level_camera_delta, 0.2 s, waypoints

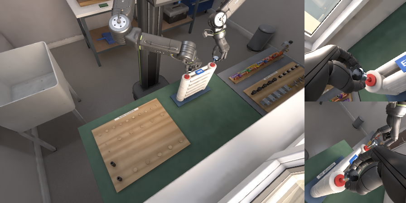R 215 572 577, 1 100 -1, 75 0 67, 23, tips 13 19 104, 20 55 105, 5 55 105, -9 36 47, -18 35 43. L 388 572 676, 1 100 3, -61 -2 79, 23, tips 11 -18 105, 20 -53 105, 6 -54 105, -9 -36 47, -18 -35 43. Base. Camera 1642, 2 84 54, 100 -2 0

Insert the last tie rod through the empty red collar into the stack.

R499527500500495500485t502521494i498490496m499491496r500500500l501499501 L500527501500500500485t503479494i498509497m499510496r500500500l500500500 B500500500
